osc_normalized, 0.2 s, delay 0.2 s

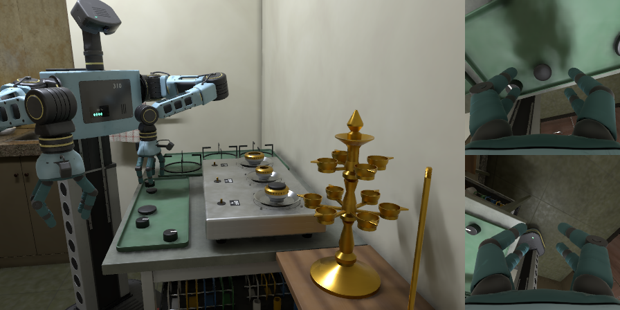R 570 -378 1017, 0 -1 -100, -27 -96 1, 45, tips 18 -31 131, 19 31 131, -19 31 131, -19 -31 131. L 269 50 928, 0 1 -100, 46 -89 -1, 76, tips 19 46 131, 19 -46 131, -19 -46 131, -19 46 131. Base. Camera 1251 -649 1302, -63 74 -25, 76 65 -2

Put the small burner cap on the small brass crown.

[0.000, 0.000, 0.000, 0.000, 0.000, 0.000, 0.18, 0.000, 0.000, 0.000, 0.000, 0.000, 0.000, 0.000, 0.000, 0.000, 0.000, 0.000, 0.000, 0.002, 0.001, -0.004, 0.000, 0.000, 0.000, -0.37, 0.000, 0.000, 0.000, 0.000, 0.000, 0.000, 0.000, 0.000, 0.000, 0.000, 0.000, 0.000, 0.000, 0.000, 0.000]
